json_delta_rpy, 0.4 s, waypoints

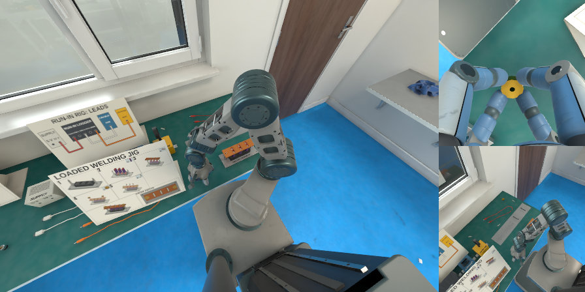R 288 111 53, 0 1 -100, 99 11 0, 22, tips 0 -20 157, 21 0 157, 0 21 157, -20 0 157. Base. Head -23 57. Camera 4 136 767, 50 -21 -84, -39 -92 0

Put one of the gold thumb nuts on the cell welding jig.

{"arm": {"position": {"x": 16.1, "y": -69.7, "z": 55.9}, "rotation": {"roll": -0.2, "pitch": 0.0, "yaw": 29.8}, "grip": 0.05, "thumb": {"thumb_x": 0.0, "thumb_y": 6.8, "thumb_z": -2.9}, "index": {"index_x": -11.0, "index_y": 0.0, "index_z": -4.7}, "middle": {"middle_x": 0.0, "middle_y": -11.5, "middle_z": -5.2}, "ring": {"ring_x": 10.6, "ring_y": 0.0, "ring_z": -4.9}}, "head": {"pan": 0.0, "tilt": -0.1}}
